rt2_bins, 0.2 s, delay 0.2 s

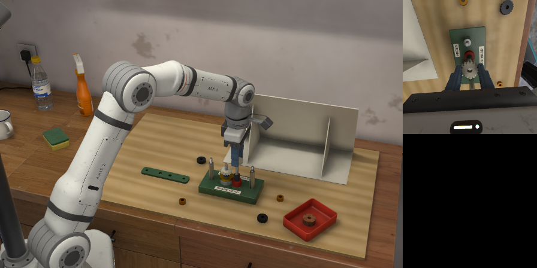R 558 294 134, 0 0 -100, -53 -85 0, 31. Base. Camera 230 -961 1077, 15 82 -55, 98 -19 -2

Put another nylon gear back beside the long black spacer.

0 128 128 128 128 128 128 194 128 128 128
